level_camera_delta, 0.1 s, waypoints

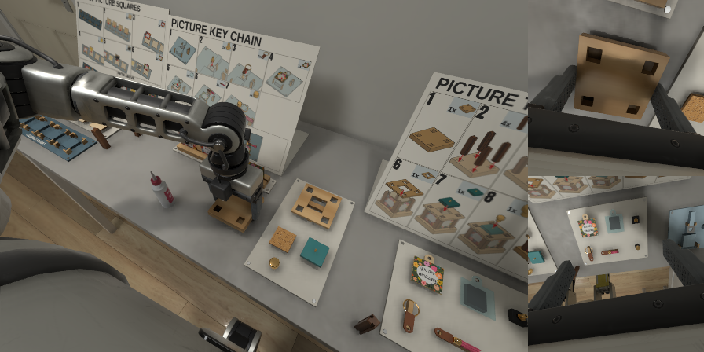R 388 197 116, 0 100 0, 91 0 -42, 110. L -61 436 284, 0 100 0, 88 0 -48, 89. Base. Head 25 50. Camera 462, 0 77 64, 100 0 0

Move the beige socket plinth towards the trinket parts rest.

R500499500 L502514498500501500494 B500500500 E496499
